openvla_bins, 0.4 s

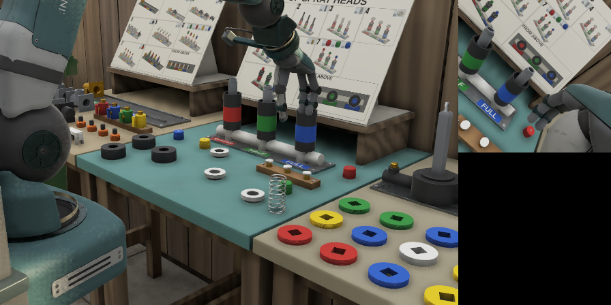R 127 -80 1069, 2 95 32, 71 -24 66, 52, tips 15 13 124, 24 81 125, 7 81 126. Base. Camera 413, 1 -95 -32

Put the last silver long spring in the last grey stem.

107 179 75 129 148 138 139 128 128 128 128 128 128 128 128 128 128 128 128
